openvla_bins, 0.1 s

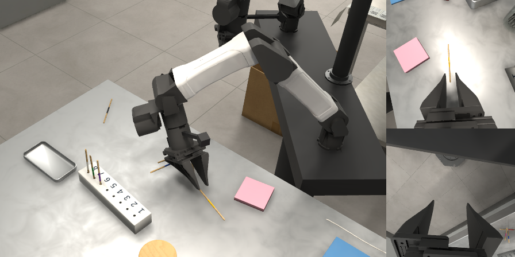R 157 -220 1394, -8 73 68, 9 68 -73, 75. L 20 131 1109, 26 93 24, -83 35 -44, 22. Camera 885, 4 -73 -68

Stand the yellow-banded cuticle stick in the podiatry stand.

128 128 128 128 128 128 255 129 131 131 129 130 129 74
